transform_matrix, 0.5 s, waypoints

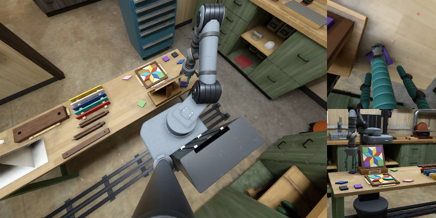R 369 -312 38, 0 0 -100, 91 -41 0, 78. Base. Camera -12 139 838, 31 -19 -93, -52 -85 0
matrix: 0.414 0.910 0.004 0.369 0.910 -0.414 -0.002 -0.312 0.000 0.004 -1.000 0.038; gripper: 0.078
base: 0.000 0.000 0.000

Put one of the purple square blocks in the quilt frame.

matrix: 0.416 0.910 0.002 0.372 0.910 -0.416 0.000 -0.312 0.001 0.002 -1.000 0.023
